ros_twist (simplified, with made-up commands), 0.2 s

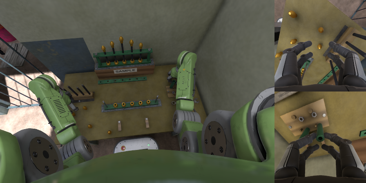R 513 -311 93, 14 -4 -99, 29 96 0, 16, tips 19 -16 146, 18 16 146, -18 11 144, -18 -11 144. L 385 353 129, 0 0 -100, 88 47 0, 46, tips 18 31 147, 18 -31 147, -18 -30 147, -18 30 147. Base. Camera 94 -7 843, 43 -5 -90, -11 -99 0

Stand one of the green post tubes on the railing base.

right_twist: {linear: {x: -0.001, y: 0.000, z: 0.049}, angular: {x: 0.00, y: 0.00, z: 0.00}}
right_gripper: {position: 0.000}
right_thumb: {thumb_x: 0.000, thumb_y: 0.035, thumb_z: -0.016}
right_index: {index_x: 0.000, index_y: -0.049, index_z: -0.025}
right_middle: {middle_x: 0.000, middle_y: -0.045, middle_z: -0.023}
right_ring: {ring_x: 0.000, ring_y: 0.045, ring_z: -0.023}
left_twist: {linear: {x: 0.000, y: 0.000, z: 0.000}, angular: {x: 0.00, y: 0.00, z: 0.00}}
left_gripper: {position: 0.045}
left_thumb: {thumb_x: 0.000, thumb_y: 0.000, thumb_z: 0.000}
left_index: {index_x: 0.000, index_y: 0.000, index_z: 0.000}
left_middle: {middle_x: 0.000, middle_y: 0.000, middle_z: 0.000}
left_ring: {ring_x: 0.000, ring_y: 0.000, ring_z: 0.000}
cmd_vel: {linear: {x: 0.000, y: 0.000}, angular: {z: 0.00}}
